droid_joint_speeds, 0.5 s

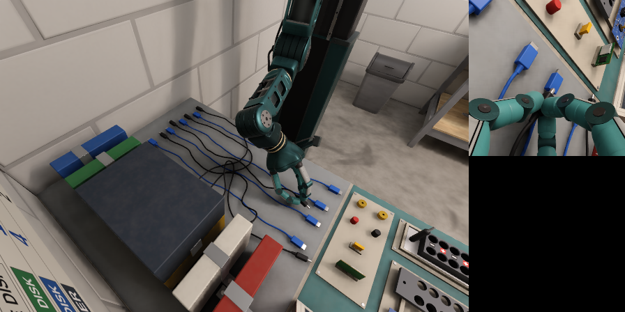R joints -11 7 79 37 -106 -13, 399 224 43, 22 72 -66, 92 6 38, 4, tips 0 -13 152, 2 1 148, -13 8 152. Torso joints 771. Base. Camera 740 236 542, -53 -36 -77, -59 81 3

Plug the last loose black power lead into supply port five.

[0.57, -0.37, 0.57, 0.13, 0.14, 0.50, 1.00, 0.000, 0.004, -0.002, -0.006, -0.003, -0.006, 0.005, -0.003, -0.002, 0.000, 0.000, 0.000, 0.000]
